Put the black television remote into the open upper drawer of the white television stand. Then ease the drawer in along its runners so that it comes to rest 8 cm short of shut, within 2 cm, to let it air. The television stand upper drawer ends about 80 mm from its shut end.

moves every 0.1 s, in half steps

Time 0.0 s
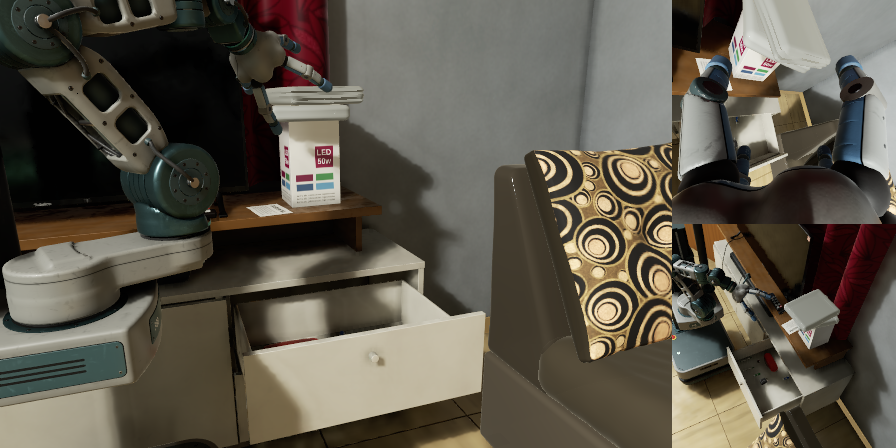C515 R474496517538548579590500457160t500407658i593500658m500593658r407500658e407479410

Rt500501500i499500500m500499500r501500500
Rt500507501i501500499m500502498
Rt500529507r518500506
Rt500532506i500500498m500501498r518500505
Rt500532504i499500500m500498500r518500505
Rt500532499i497500500m500496500r518500503
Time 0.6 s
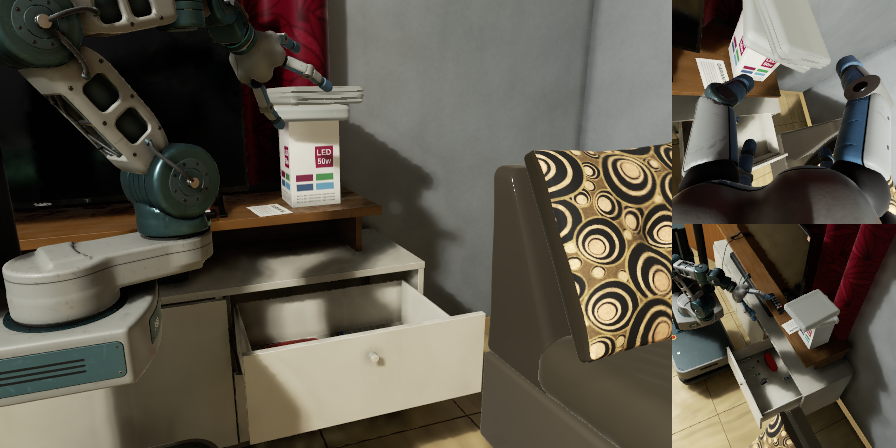C515 R474496517538548579590500457135t500439664i593500656m500594656r423500663e407479410

Rt500531496i495500501m500494501r518500502
Rt500530494m500494501r518500502
Rt500529490i495500501m500494501r518500501
Rt500528487i496500500m500494500r518500499
Rt500526485m500494501r518500499
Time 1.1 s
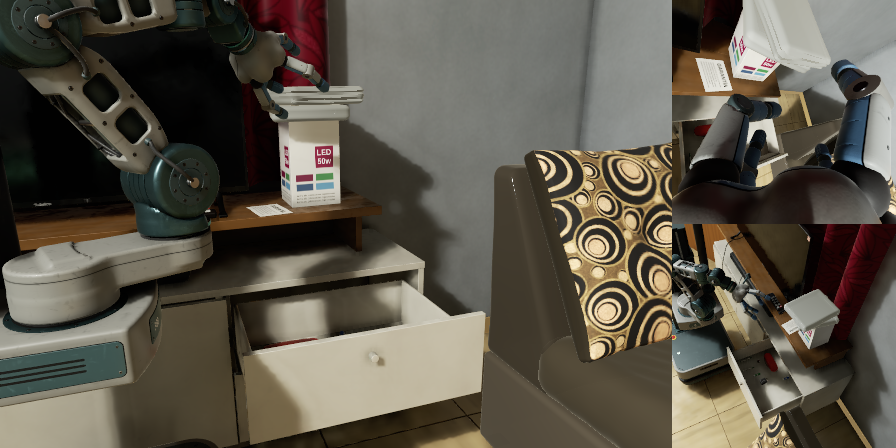C515 R474496517538548579590500457079t500487654i586500658m500585657r449500665e407479410

Rt500523484m500494501r518500498
Rt500520485r518500497
Rt500517486m500497500r517500496
R493504502499498499500t500515487r517500495
R483512504494496497500t500514487r517500494
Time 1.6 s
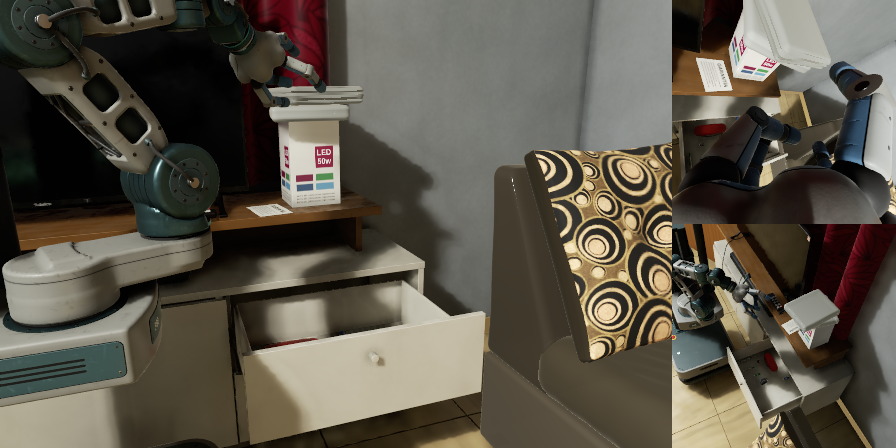C515 R473496518537549579591500458042t500518631i585500657m500579658r475500661e407479410

R468526509487494496500t500510490r516500493
R450538514481490494500r516500493
R431550519477486493500r514500493
R422558521474484490500r513500494
R417562522471482490500r509500495
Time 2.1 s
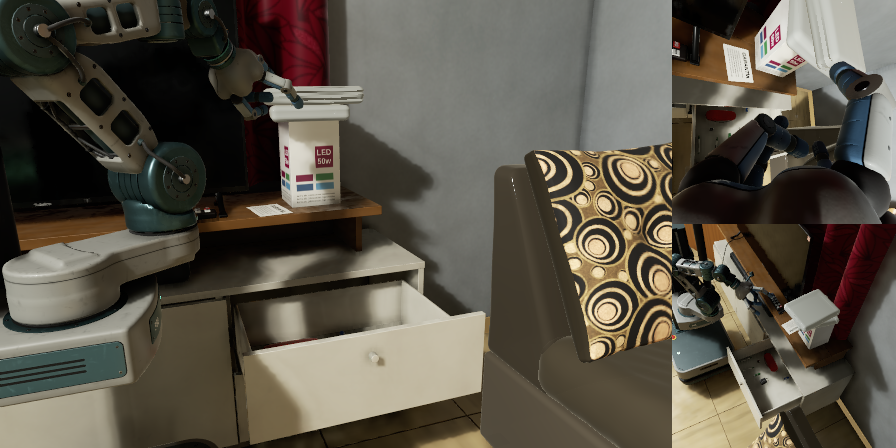C515 R459507521533559573594488468032t500528621i585500657m500579658r497500651e403482411

R415564522470482489500
R415564522470482489500
R413562524471482490500
R415564522470484491500
R413564524471484490500
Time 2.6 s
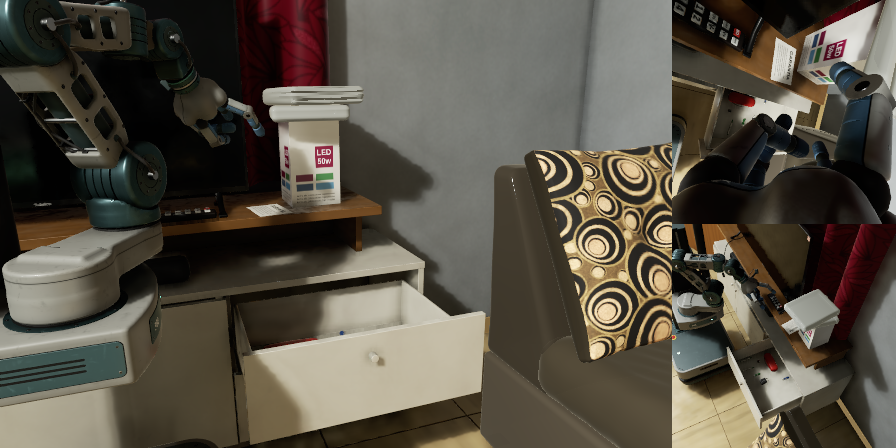C515 R436525527528575560596473489032t500528621i585500657m500579658r502500648e399477419

R413562524470482489500
R415562522470482489500
R413564524471482490500
R413564524471482490500
R420560522473482491500
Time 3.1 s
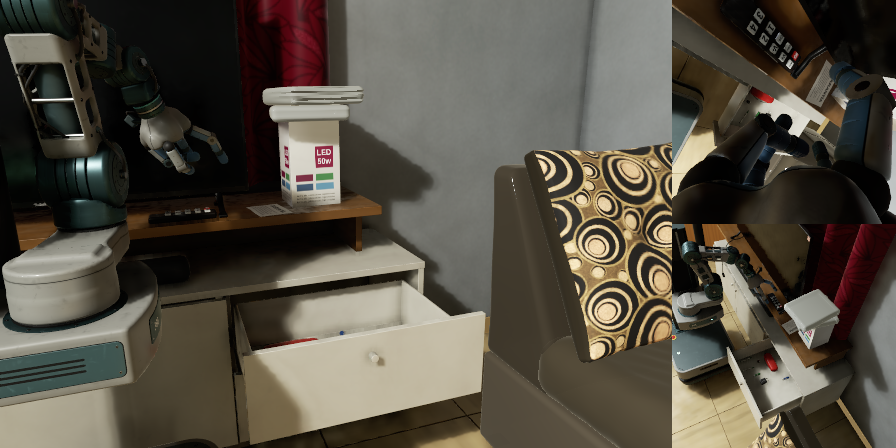C515 R413542533528586542592464513032t500528621i585500657m500579658r502500648e396467437

R427554520476484491500
R443542515481488494500
R461528510487492496500
R480516504493496499500
hold
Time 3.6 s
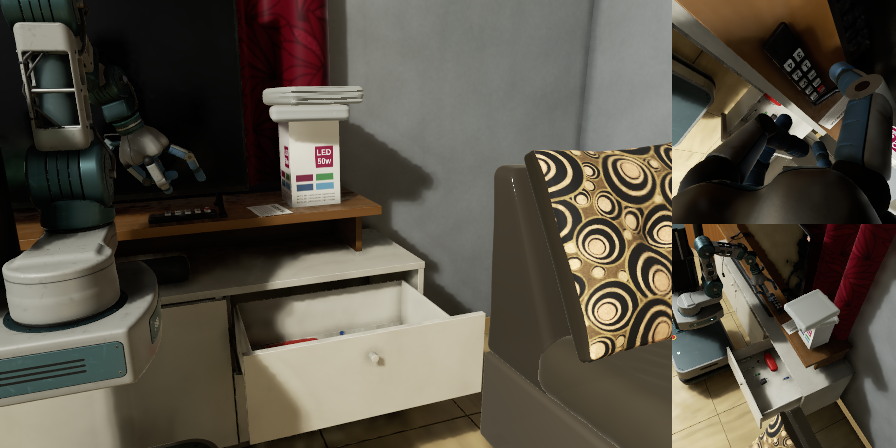C515 R400552536529591531588462528032t500528621i585500657m500579658r502500648e390465452

hold
hold
hold
hold
R503506506
R506518511
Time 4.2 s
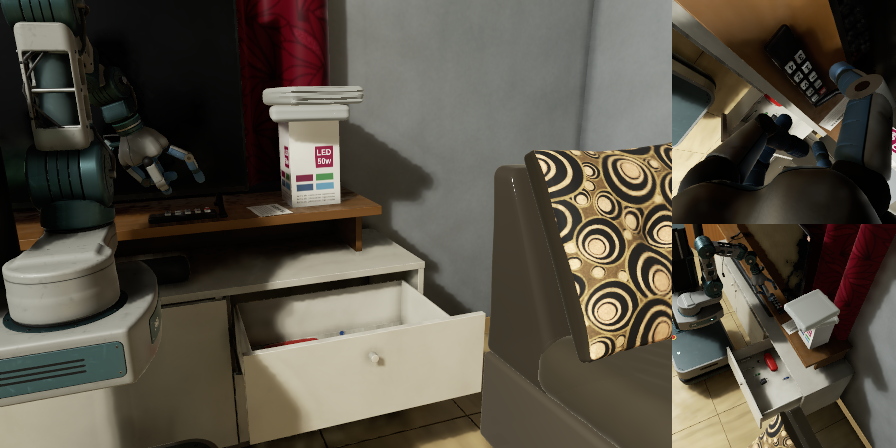C515 R400553537529591531588462528032t500528621i585500657m500579658r502500648e390465453

R511532518
R515546525501500499500
R518556530
R518560530
R514552523
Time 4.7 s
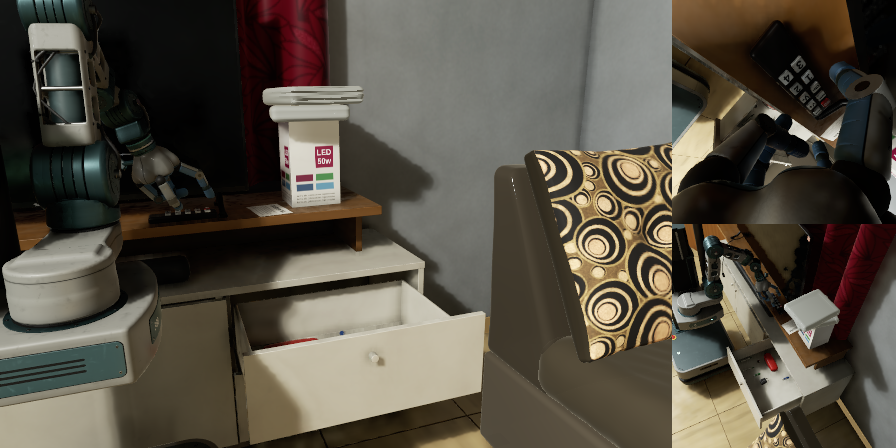C515 R404565543530590531588462528032t500528621i585500657m500579658r502500648e390466465

R508542515
R502526507
R500514503
R500506500
hold
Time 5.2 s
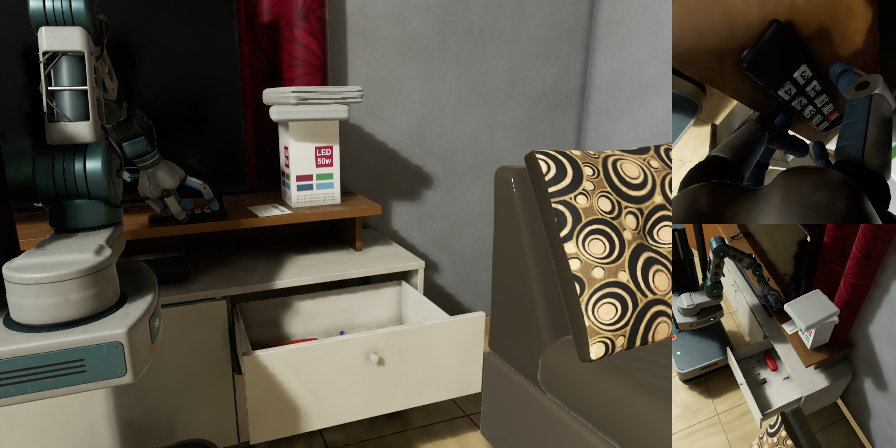C515 R405572545530590531588462528032t500528621i585500657m500579658r502500648e389467471

hold
R500500500
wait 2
Ri493500501
Ri482500503
hold
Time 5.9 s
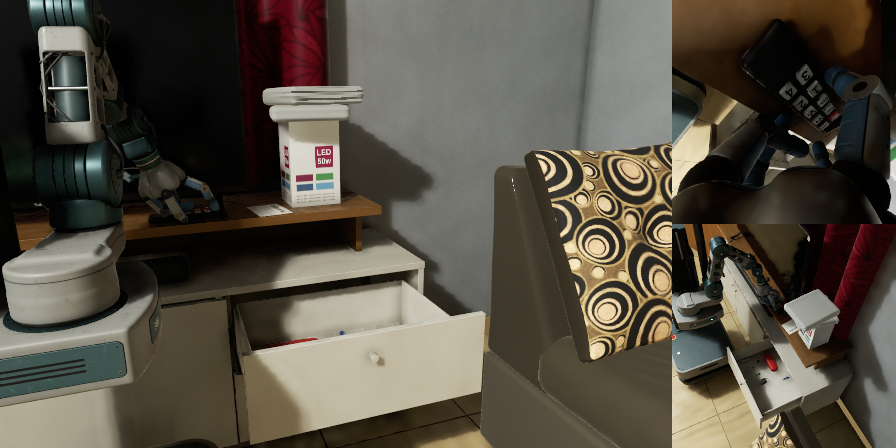C515 R405572545529590531588462528032t500528621i575500659m500579658r502500648e389467471

Ri482500502
Ri482500501
Ri482500500
Ri483500500
Ri483500499
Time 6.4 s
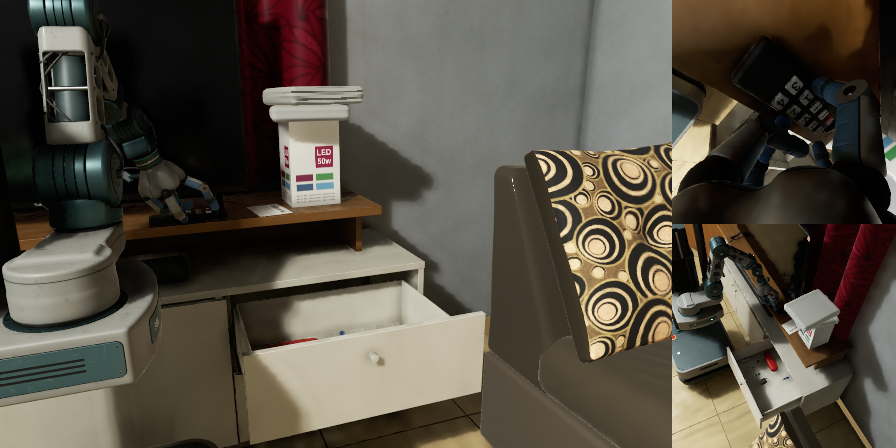C515 R405572545529590531588462528032t500528621i560500661m500579658r500500649e389467471

Ri483500499r503500499
Ri483500499r505500498
Rr507500497
Rr509500496
R501500499r510500494
R503490497
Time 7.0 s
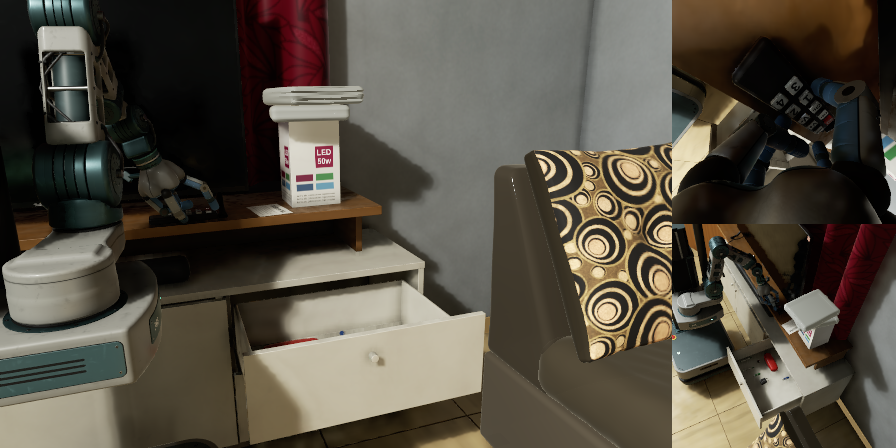C515 R405572545529590531588462528032t500528621i560500661m500579658r501500650e389467471

R504476493
R511454488
R525438482
R554444476
R582462475
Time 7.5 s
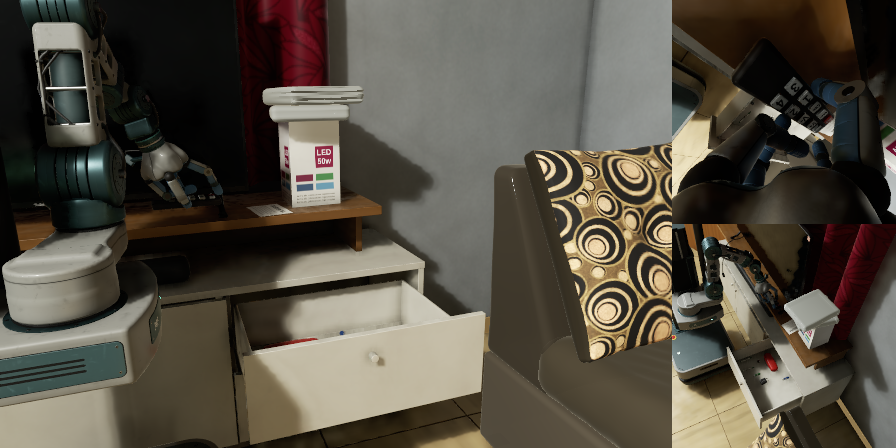C515 R411561541529590532588461528032t500528621i559500661m500579658r500500651e394465460

R598480481
R603494485
R604504490501500499500
R606508494
R605514495
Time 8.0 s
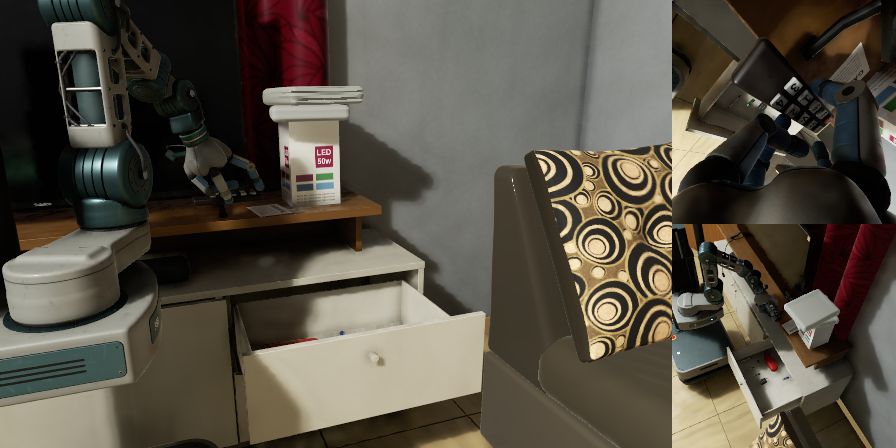C515 R438559538530590532588461528032t500528621i559500661m500579658r500500651e404465457

R603518497
R602522498
R603524499501500499500
R602526501
R600528500
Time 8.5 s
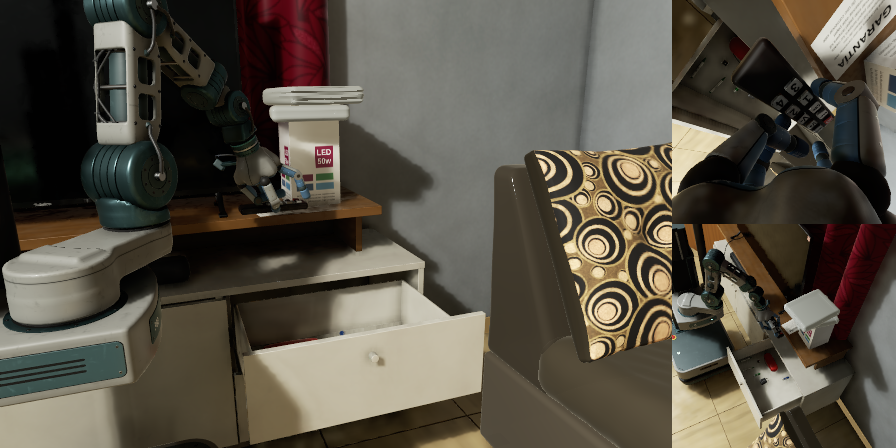C515 R465565538530590532588461528032t500528621i559500661m500579658r500500651e419466464

R599532501
R599536501501500499500
R596538501
R593540501
R595544503
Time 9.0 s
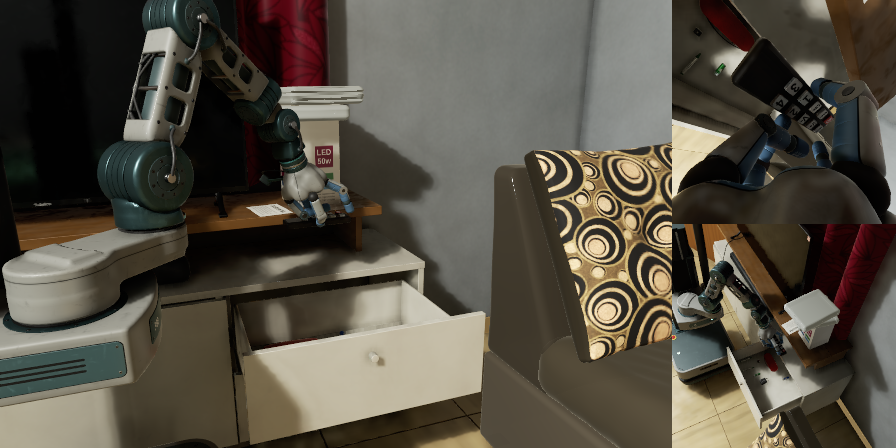C515 R491575538531590531587460528032t500528621i559500661m500579658r500500651e438471474

R593548501501500499500
R591550501
R587554503503500497500
R584560503
R578564501
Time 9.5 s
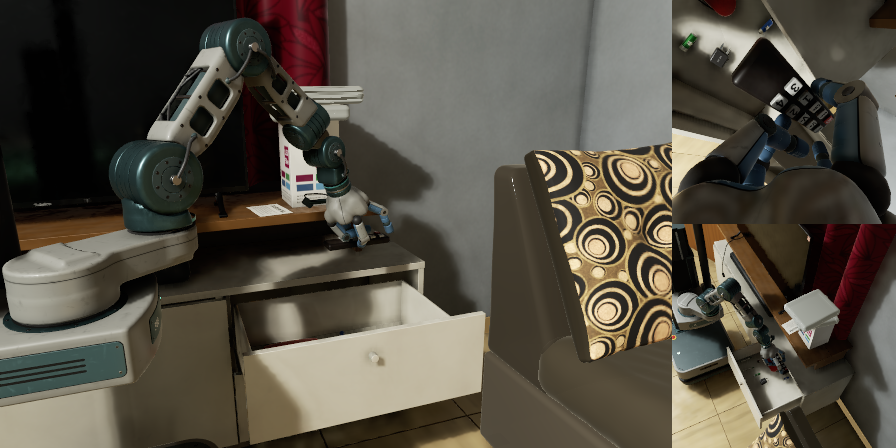C515 R515590539532589532587459528032t500528621i559500661m500579658r500500651e458482480

R568564500
R554558500
R536544503501500499500
R523528502
R510512501
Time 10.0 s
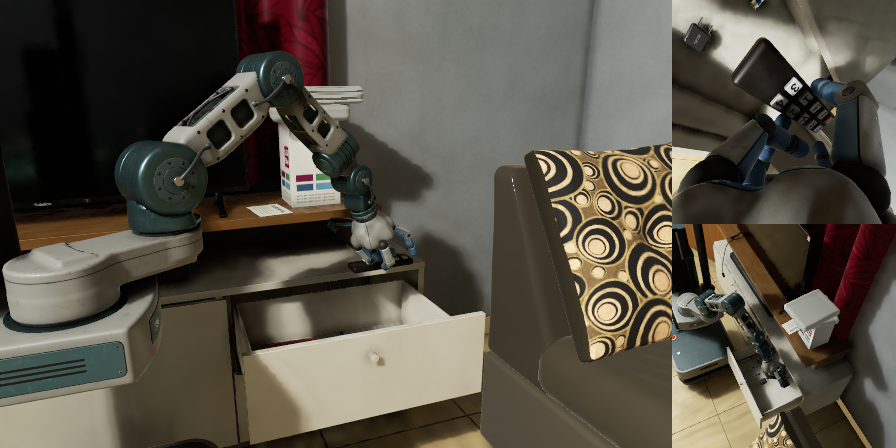C515 R529604539532589532587459528032t500528621i559500661m500579658r500500651e470494483

hold
hold
hold
R503510500
R506522500
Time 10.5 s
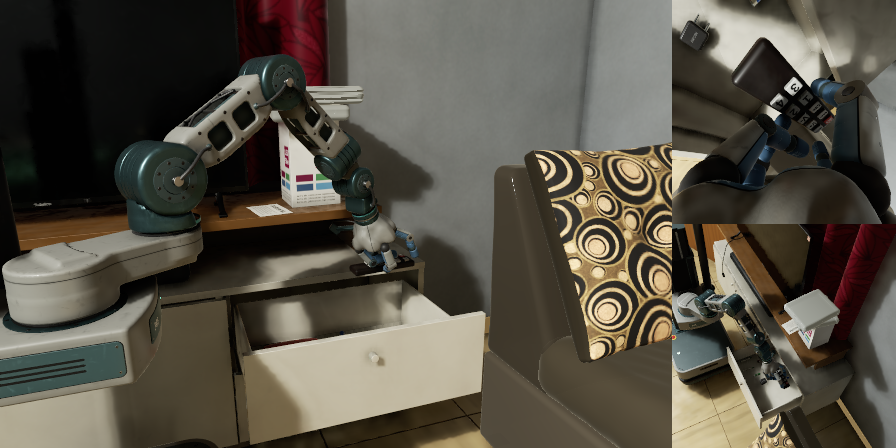C515 R529606539532589532587459528032t500528621i559500661m500579658r500500651e471495484

R511544499
R516560501503502500500
R517580499
R515592498
R510598498
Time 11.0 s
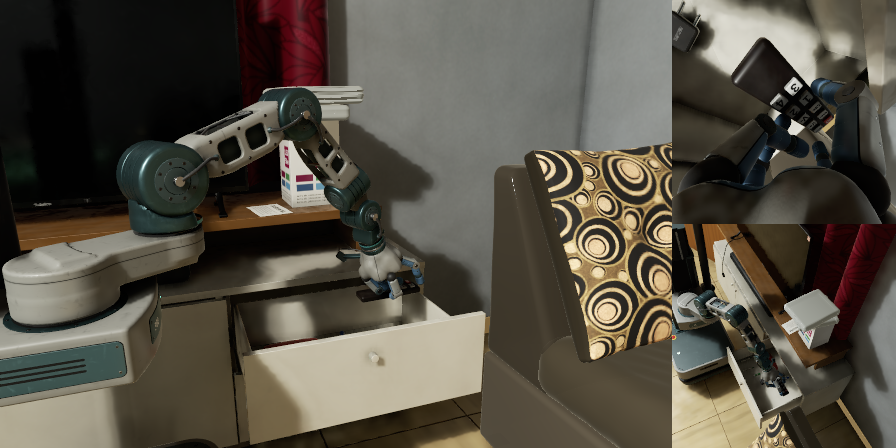C515 R533625538532589532587459527032t500528621i559500661m500579658r500500651e477509487

R506600500
R501600501
R500600500
R499596499
R500590500
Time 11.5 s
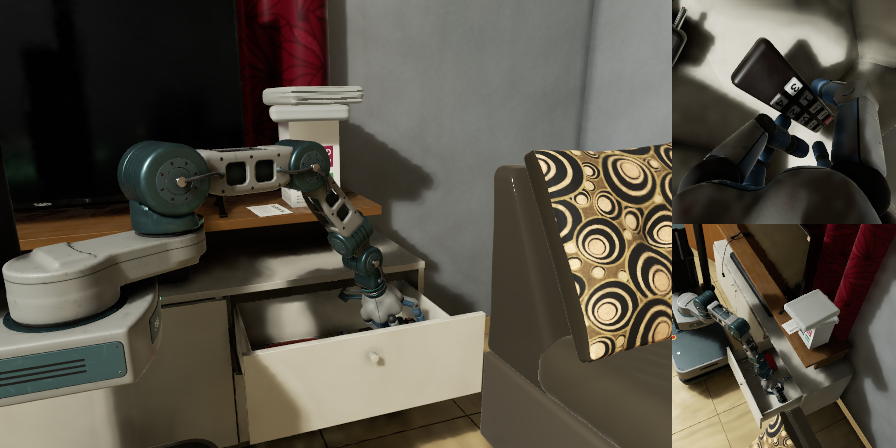C515 R534651538532589532587459527032t500528621i559500661m500579658r500500651e481533489

R500572500
R500554500
R500534500
R500522500
R500510500
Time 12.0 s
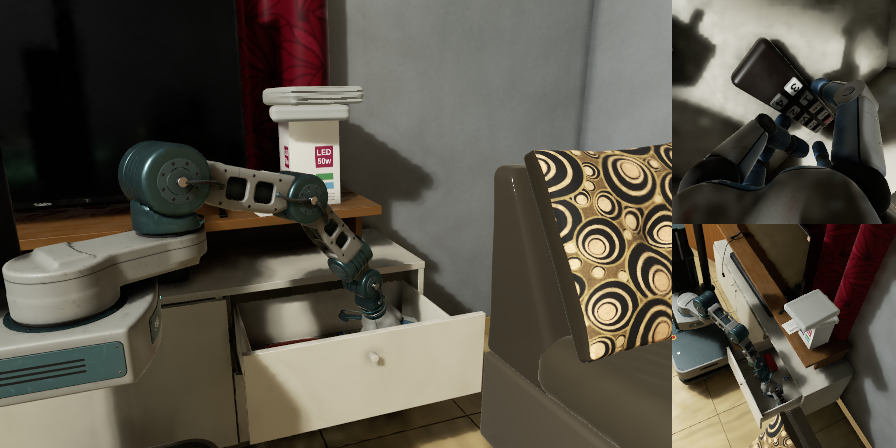C515 R534663539532589533587459527032t500528621i559500661m500579658r500500651e479548487

R500506500
R500504500
R500504500
hold
hold
Ri513500499r499500500
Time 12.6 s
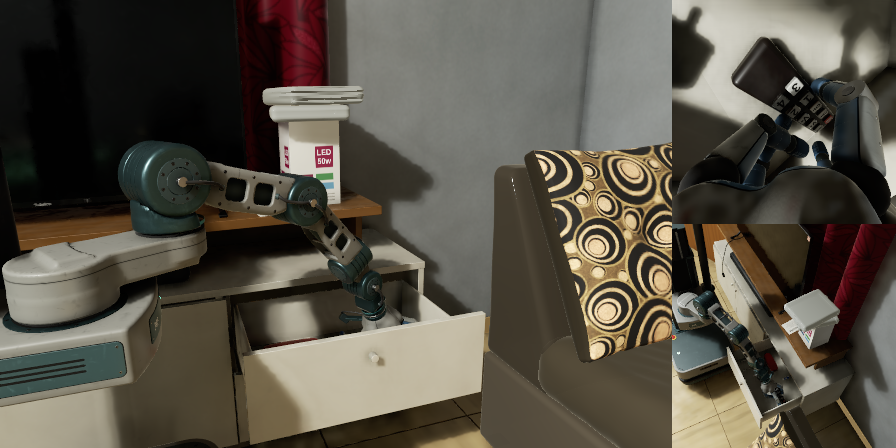C515 R534663539533589533587458527032t500528621i560500661m500579658r501500650e479549487

Ri518500498r498500500
Ri518500498
Ri512500499r496500502
R499502499i505500501r496500503
Ri502500501r495500504
hold
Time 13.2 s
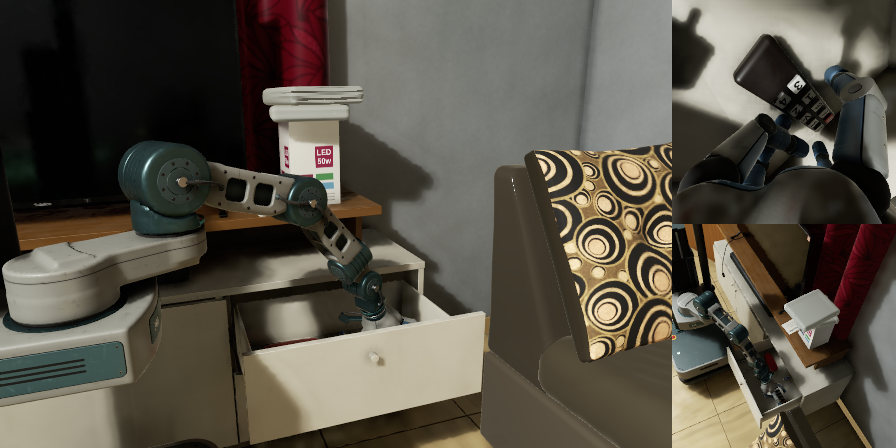C515 R534663539533589533587458526032t500528621i579500660m500579658r501500649e479550487

Rr495500505
hold
hold
R501492499
R501476496r493500504
R503450494r496500501
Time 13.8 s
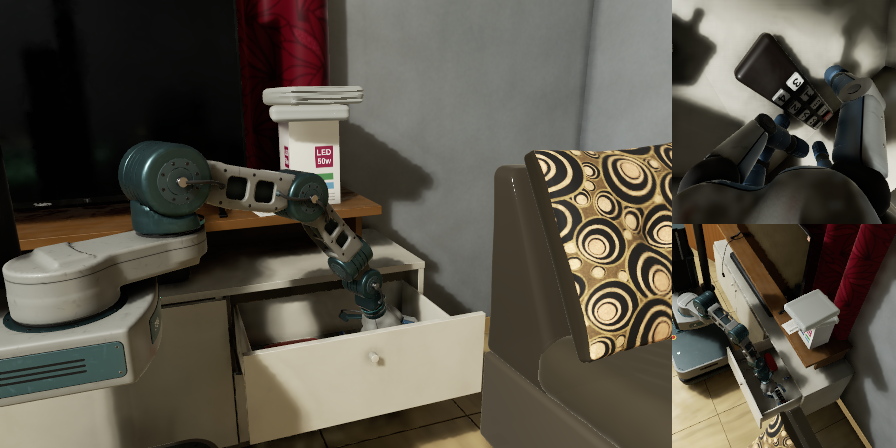C515 R534661538532589533587458526032t500528621i579500660m500579658r497500653e480546487

R503426494500498500500i501500499r502500498
R501408493500496500500i501500498r504500497
R500398492500494500500i502500498r504500497
R498392496499494499500i501500498
R498392493497492500500
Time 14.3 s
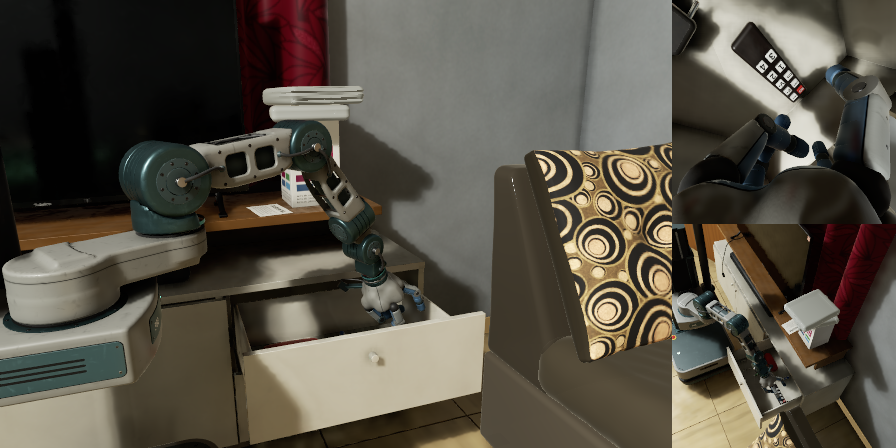C515 R534637536532588534585457529032t500528621i581500658m500579658r499500651e481521487

R497396486497490500500
R497400470499488499500
R493416448499484499500
R492434425497478497500
R491462406497476497500
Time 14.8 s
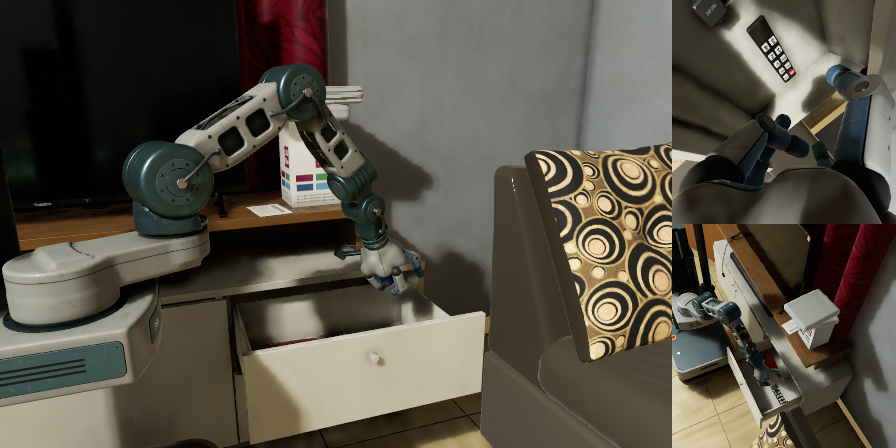C515 R532614526530588537580456541032t500528621i581500658m500579658r500500650e480498476

R488482397497474497500
R489496393497474497500
R491500391496474496500
R489500393496474496500e523484424
R489500393497474497500e522486420
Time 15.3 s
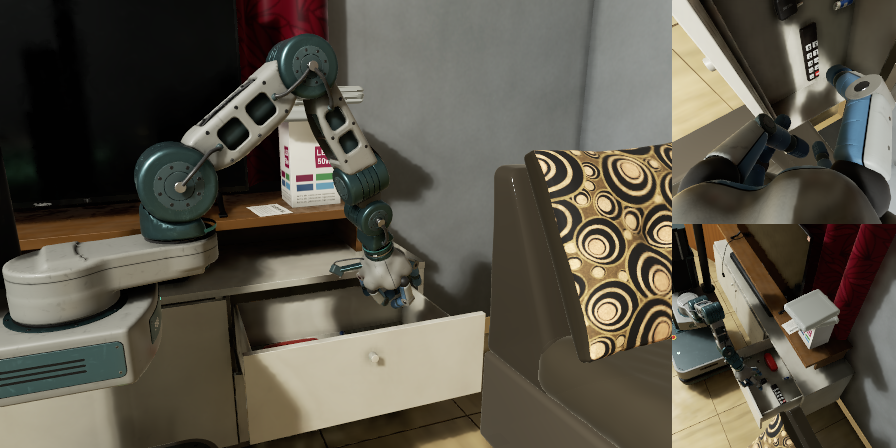C515 R529612498524588540566455560032t500528621i581500658m500579658r500500650e486490455

R488500394497474497500
R489502393497472497500
R488514397497472497500
R490530404497474497500
R490560431497476497500
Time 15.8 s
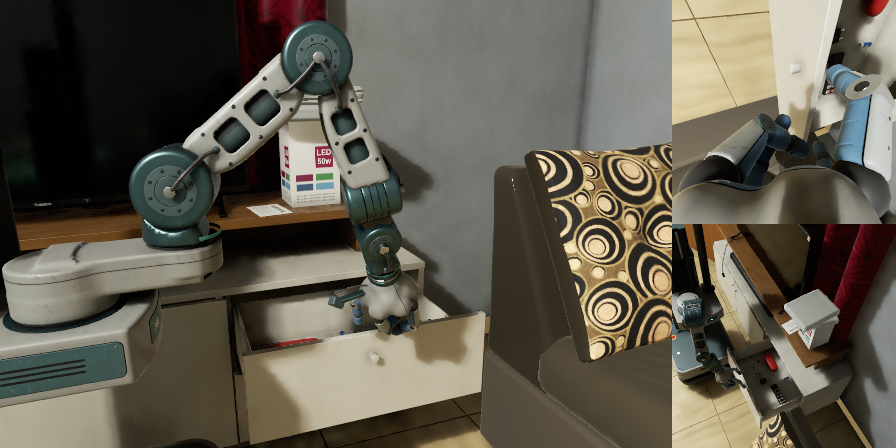C515 R526615471517589543548454575032t500528621i581500658m500579658r500500650e493490433

R491584462497480497500
R492592490497486497500
R494580503497492497500
R496558507499494499500
R500538506
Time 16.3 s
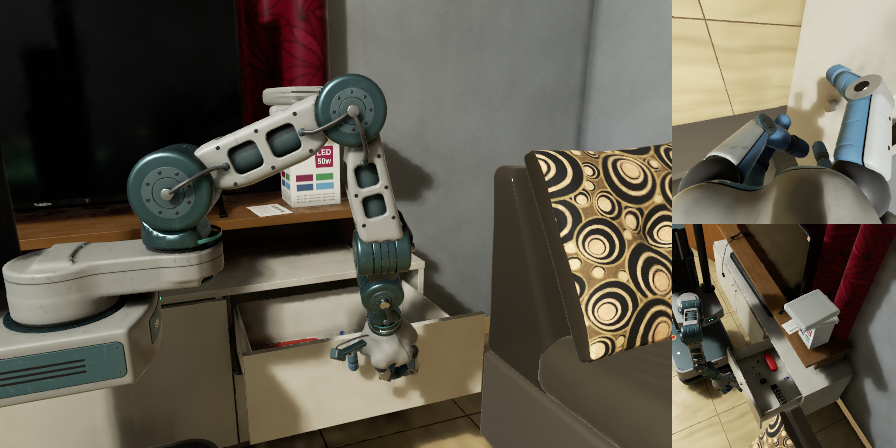C515 R524635467513589543537455581032t500528621i581500658m500579658r500500650e504507430

R501518501
hold
hold
R499500504
R498500509
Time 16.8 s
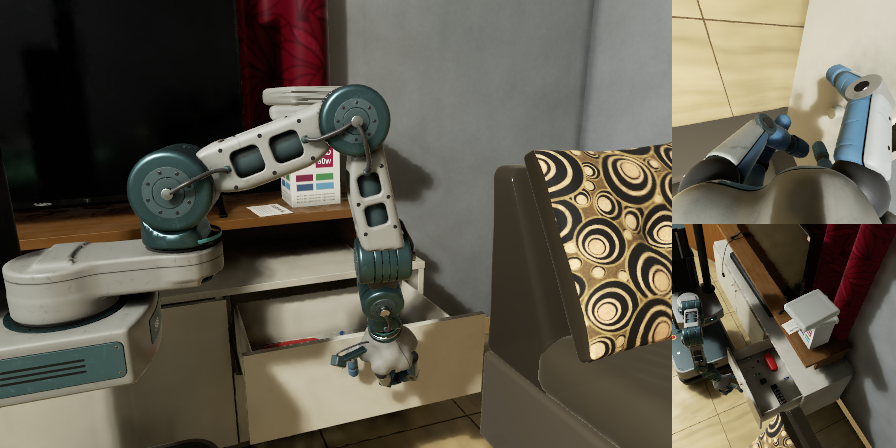C515 R524637468513589543537455581032t500528621i581500658m500579658r500500650e505510431

R495500514
R494498519
R491498527
R489500533
R486500539
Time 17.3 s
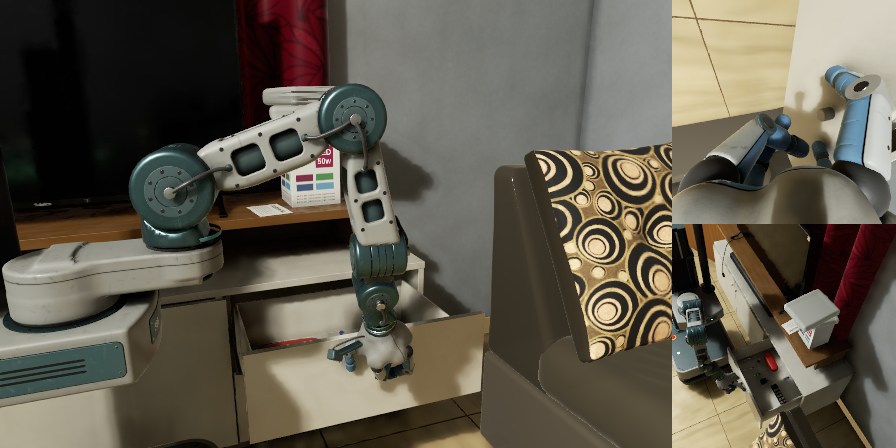C515 R522637473514589543537455581030t500528621i579500658m500578658r500500650e504509435

R483500552i503500499
R480500558i505500499m500503499
R480500558i508500498m500505499
R480500558i510500498m500507499
R480498558i512500497m500508498
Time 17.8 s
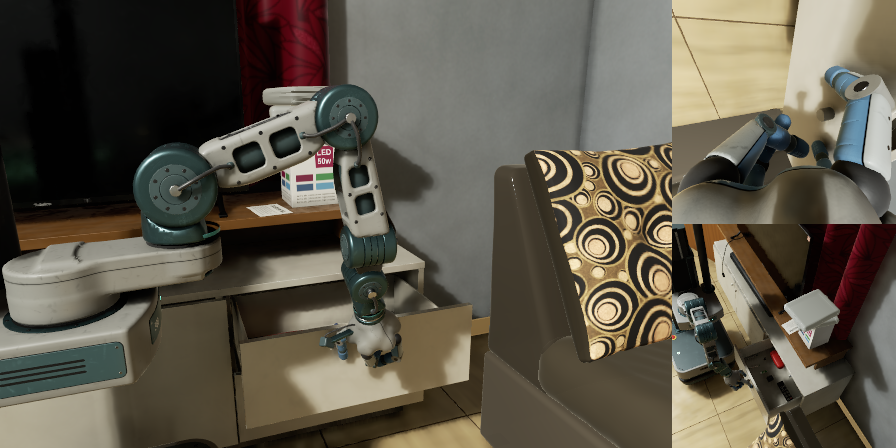C515 R518637486514589543537455581030t500528621i579500658m500577658r500500650e501509447

R481498556i513500497m500510498
R481498556
R481498556
R481498556
R481498556
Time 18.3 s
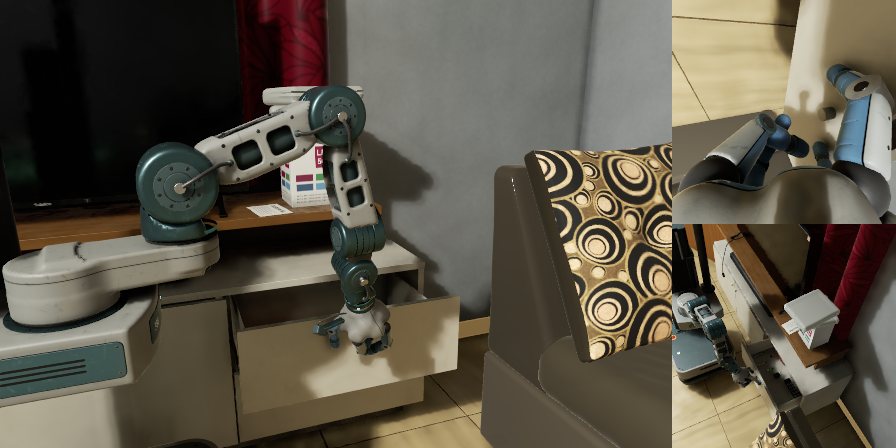C515 R515637498514589543537455582032t500528621i581500658m500580658r500500650e497509458

R480498555
R480498555501498499500
R480498558
R480498558
R480498555
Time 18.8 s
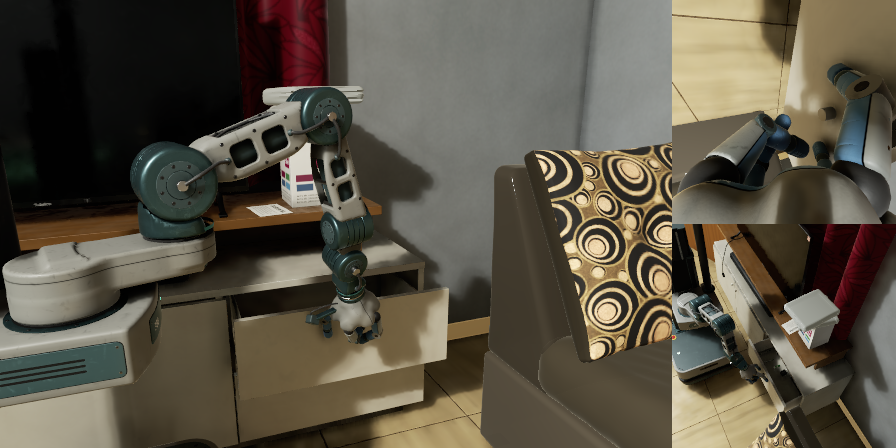C515 R511637511514589543537455582033t500528621i582500658m500580658r500500650e491509469

R482498549
R484498545
R486498539
R487498532
R490498526
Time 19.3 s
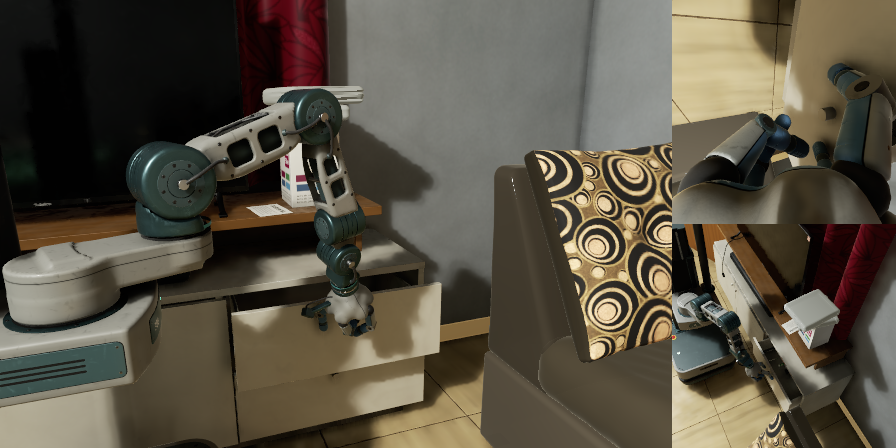C515 R508637519514589543536455582033t500528621i582500658m500580658r500500650e487510476

R491498519
R494498513
hold
hold
R499496499t500487513i459500500m500461500r483500505
R501496487t500454531i460500497m500463498r453500507
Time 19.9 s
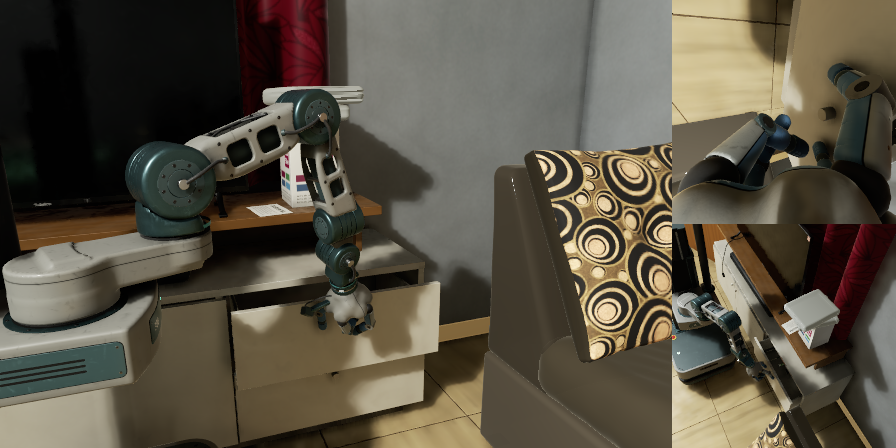C515 R508637520514589543536455582031t500526623i579500658m500576658r497500651e486510477

R511494464t500417535i476500498m500480499r443500507
R520490445t500415524i517500499m500518499r440500503
R524474432t500432509i539500501m500539501r447500500
R525458428t500455500i538500501m500538500r460500499
R522440434t500476498i525500498
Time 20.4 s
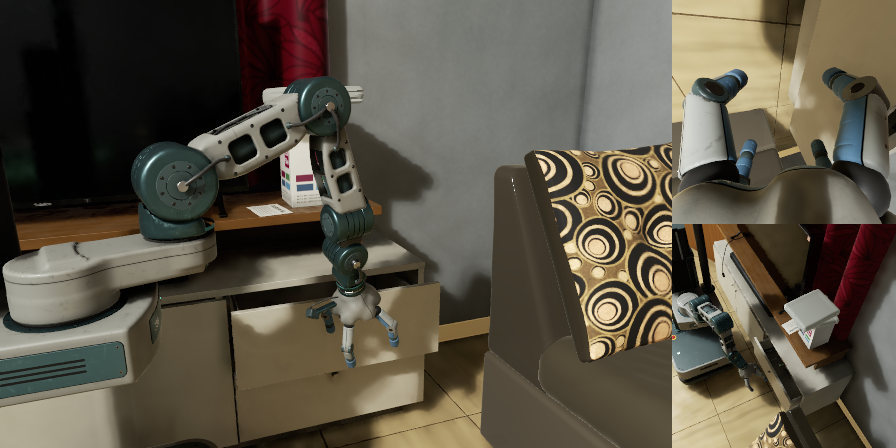C515 R512631506514589543536455581143t500421660i582500659m500582659r418500659e491504465

R516430447t500486497r489500498
R512434460i504500499
R510444468
R507460477
R504474487
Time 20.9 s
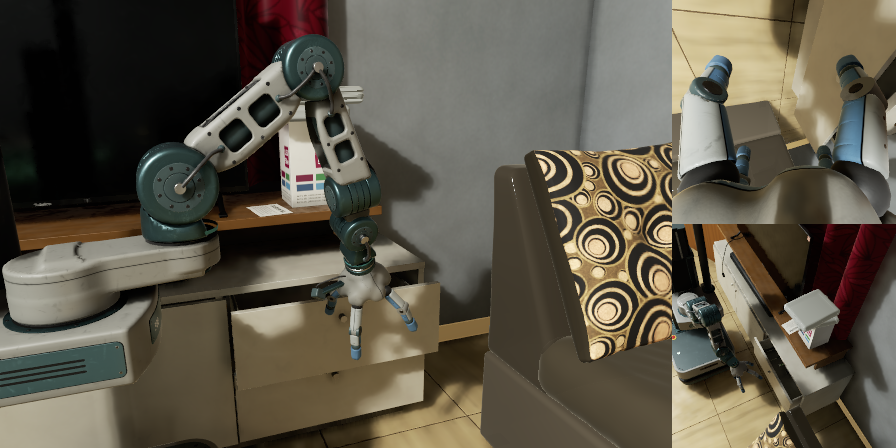C515 R515616495514589543536455582160t500407658i594500657m500594658r407500657e488490453

R503488494
hold
hold
hold
hold
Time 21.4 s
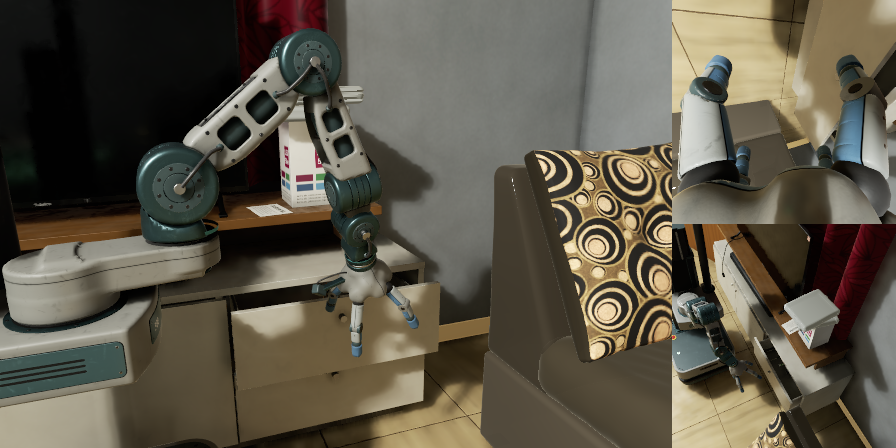C515 R516614495514589543536455582160t500407658i594500657m500594658r407500657e487489452

hold
hold
hold
hold
hold
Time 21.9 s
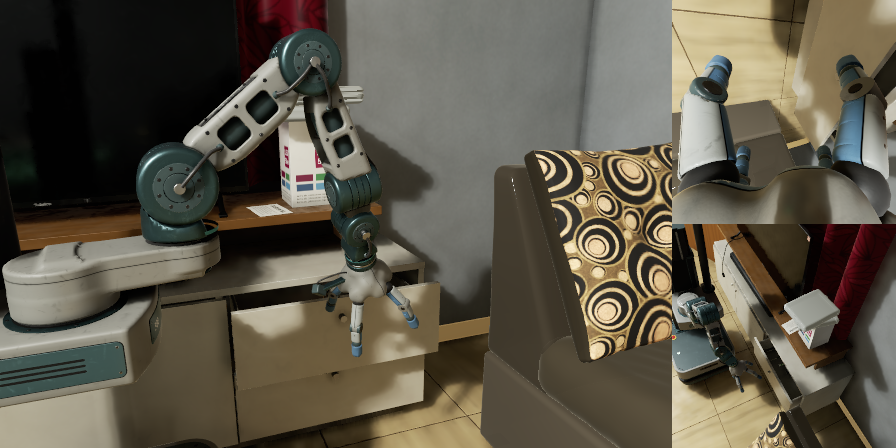C515 R516614495514589543536455582160t500407658i594500657m500594658r407500657e487489452

done
